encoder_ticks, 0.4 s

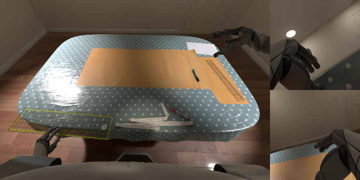R joints 14 60 17 109 -97 61 -133, 580 -337 404, 29 77 -57, 96 -27 13, 104, tips 9 -10 133, 26 112 135, 7 113 135, -11 43 71. L joints -41 10 14 94 -21 49 38, 286 455 4, 87 -5 -50, -50 3 -87, 35, tips 14 -25 134, 25 -77 135, 7 -77 135, -10 -43 72. Torso joints 723. Camera 125 1 663, 60 2 -80, 3 -100 0
2206,2725,2245,3285,948,2740,539,104,9,-10,133,26,112,135,7,113,135,-11,43,71,1579,2163,2212,3120,1805,2603,2486,35,14,-25,134,25,-77,135,7,-77,135,-10,-43,72,723

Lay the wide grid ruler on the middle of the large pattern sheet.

2206,2725,2245,3285,948,2740,539,104,9,-10,133,26,112,135,7,113,135,-11,43,71,1589,2164,2209,3122,1803,2590,2487,35,14,-25,134,25,-76,135,7,-76,135,-10,-43,72,723
